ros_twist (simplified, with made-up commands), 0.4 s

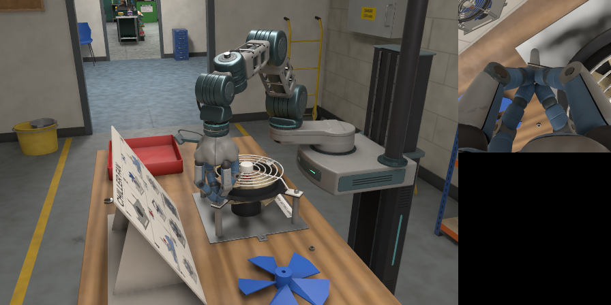R 534 301 125, 0 0 -100, -97 -22 0, 5, tips 0 -12 158, 12 0 157, 0 12 157, -12 0 157. Base. Camera 723 1159 597, -23 -90 -38, -97 25 -1

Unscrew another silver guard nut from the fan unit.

twist: {linear: {x: -0.001, y: 0.000, z: 0.005}, angular: {x: 0.00, y: -0.01, z: -2.09}}
gripper: {position: 0.006}
thumb: {thumb_x: 0.000, thumb_y: -0.006, thumb_z: 0.003}
index: {index_x: 0.013, index_y: 0.000, index_z: 0.005}
middle: {middle_x: 0.000, middle_y: 0.007, middle_z: 0.006}
ring: {ring_x: -0.009, ring_y: 0.000, ring_z: 0.002}
cmd_vel: {linear: {x: 0.000, y: 0.000}, angular: {z: 0.000}}
